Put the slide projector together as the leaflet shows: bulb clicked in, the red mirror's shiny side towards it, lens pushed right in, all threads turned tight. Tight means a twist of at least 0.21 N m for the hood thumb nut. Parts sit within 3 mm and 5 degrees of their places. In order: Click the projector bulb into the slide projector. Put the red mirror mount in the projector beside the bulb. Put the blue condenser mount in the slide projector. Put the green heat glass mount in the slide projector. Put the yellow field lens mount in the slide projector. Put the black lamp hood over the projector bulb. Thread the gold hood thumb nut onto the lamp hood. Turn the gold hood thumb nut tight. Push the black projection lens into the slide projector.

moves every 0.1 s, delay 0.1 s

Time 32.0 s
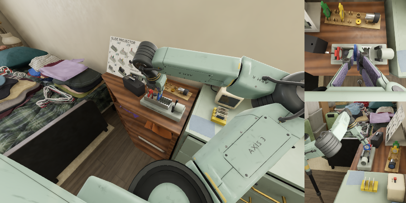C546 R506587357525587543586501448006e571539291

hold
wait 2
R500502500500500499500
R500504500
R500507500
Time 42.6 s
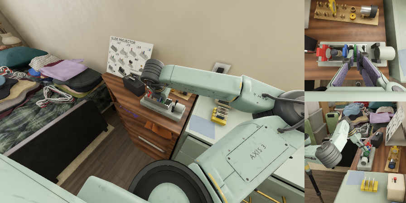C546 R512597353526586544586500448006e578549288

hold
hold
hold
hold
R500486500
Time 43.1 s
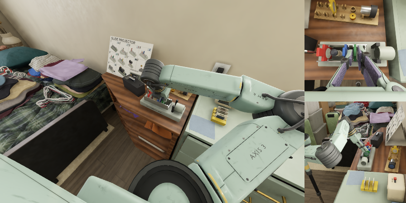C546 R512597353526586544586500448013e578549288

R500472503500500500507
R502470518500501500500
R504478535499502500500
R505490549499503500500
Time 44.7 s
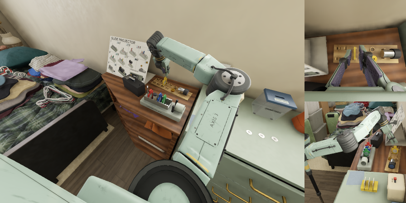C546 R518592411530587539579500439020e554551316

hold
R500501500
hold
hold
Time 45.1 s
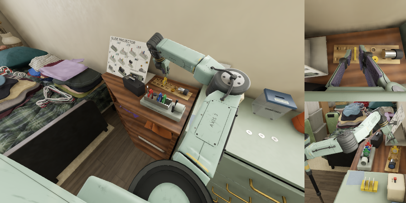C546 R518593411530587540579500439020e555551316

hold
R500507500
R500515500
R500520500500501500500
R500520500
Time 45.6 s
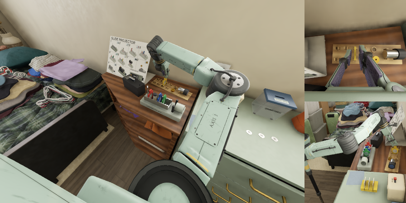C546 R518597411530587540579500439020e555552316

R500518500
R500515500
R500509500
hold
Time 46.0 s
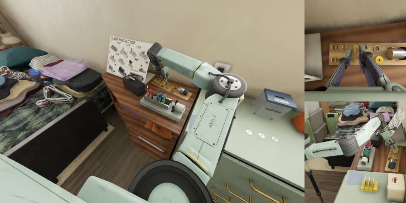C546 R518604411530587539579500439020e556556316

hold
R500500500500500500480
hold
hold
hold
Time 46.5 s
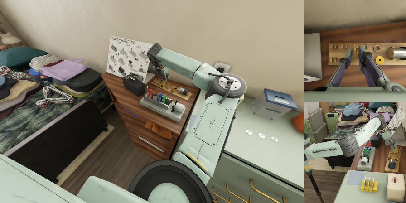C546 R518604411530587539579500439016e556556317

hold
hold
hold
hold
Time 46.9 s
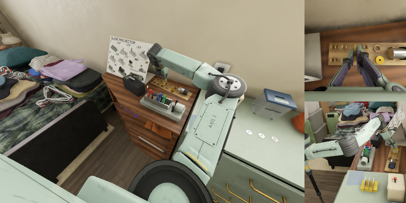C546 R518604411530587539579500439006e556556317

hold
hold
R500487499
R500474496
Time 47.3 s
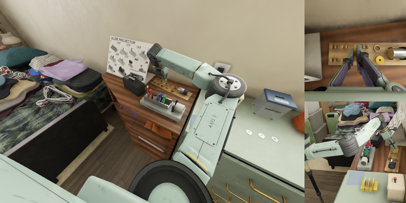C546 R518603411530587539579500439006e556556316

R500466484500499500500
R500469470500498500500
R501472457500498500500e521485475
R500476451499498500500e523488472
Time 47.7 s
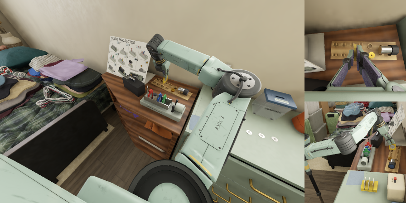C546 R518591402530586541580501440006e559550312

R500478450499497500500
R500479450499497500500
R500478448499498500500
R499478448499498501500
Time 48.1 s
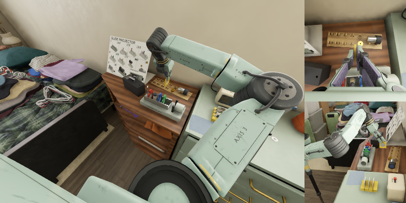C546 R518582382528586542583501444006e568545300

R499478448499498501500
R500481450499498500500
R500490452499498500500e514500474
R500502457499498500500
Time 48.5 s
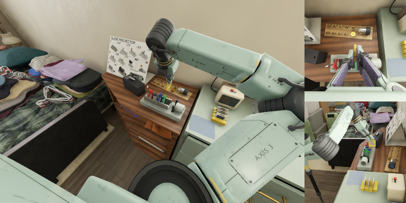C546 R518573360526586543584501446006e575541287

R500518470499498500500
R500528482
R500530493
R499524498
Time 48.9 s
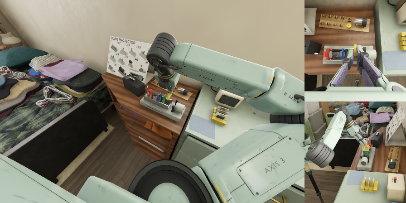C546 R518581350526586543585501448006e580544280

R499514499
R500506500
hold
R500501500
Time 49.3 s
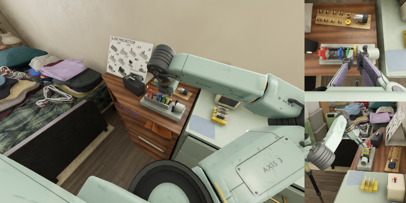C546 R518586349525587543585501448006e581547280

hold
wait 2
R500502500
R500504500500499500500
R500507500
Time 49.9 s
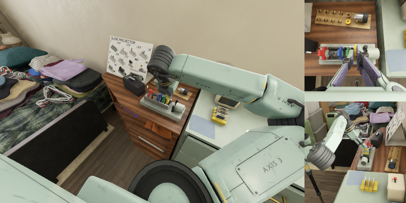C546 R518587349525587543585501448006e581547280

R500509500
R500512500
R500515500
R500516500
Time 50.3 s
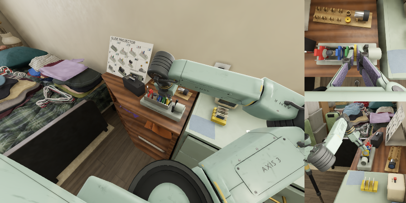C546 R518591349525587543586501449006e581548280

R500516500
R500512500
R500506500
R500502500
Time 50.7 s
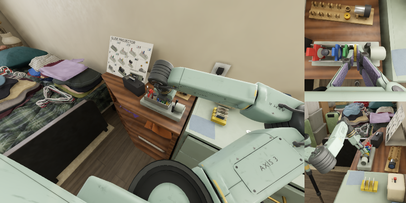C546 R518597349525587543586501449006e582551280

hold
hold
R500501500499500500510
R500501500499500500507
hold
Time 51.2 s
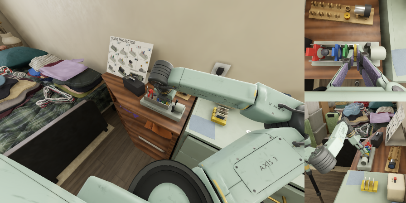C546 R518597349525587543586501449008e582551280

hold
hold
hold
R500486500
R499473502500500500540
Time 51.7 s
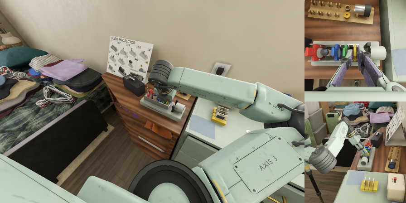C546 R518597349525587543586500449013e582551280

R491471514498501502540e488488516
R482478528495502503540e481489532
R476489539493504504540e473491543
R472496544492505505540
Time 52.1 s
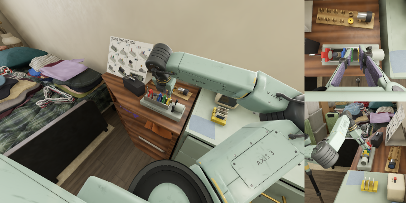C546 R513586357523590538585501447029e574546291

R468500544492505506500
R466500544492504506500
R463500542493504506500
R462501540493504506500
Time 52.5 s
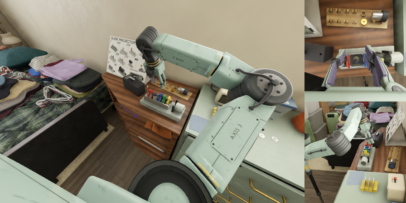C546 R502586373519595526581500442060e563544305

R459501538493504507500
R458501535493505507500
R456501532493505507500
R454501531493504506500
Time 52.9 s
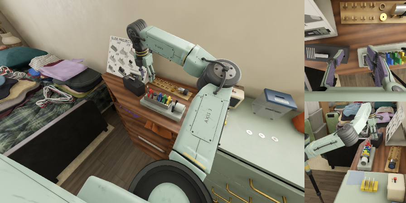C546 R485585389511598514577500436064e544546321

R454501529493504506500
R456502526494504506500
R468507519496503505500
R480512512
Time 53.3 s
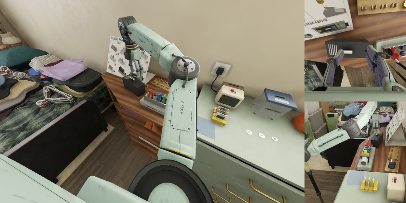C546 R467586400503600502573499432064e519548331

R492511506500501501500
R497505502
R499502500
hold
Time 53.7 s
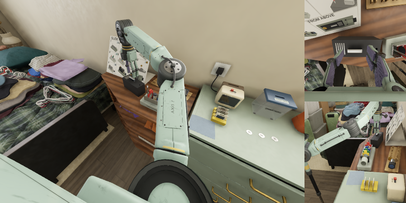C546 R461589404500600500572500431064e512551333

hold
hold
hold
R500509501
R500519501
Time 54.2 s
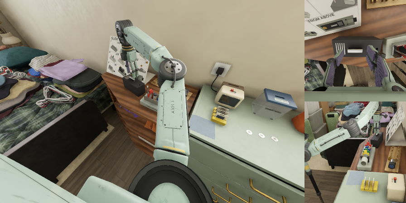C546 R461589403500600500572500431064e513551333

R500523501
R500519500
R500511500
hold
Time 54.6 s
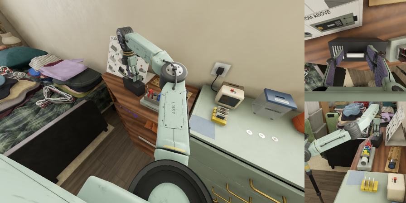C546 R461597404500600500572500431064e515555334

hold
R500500500500500500460
R500500500500500500460
R500500500500500500460
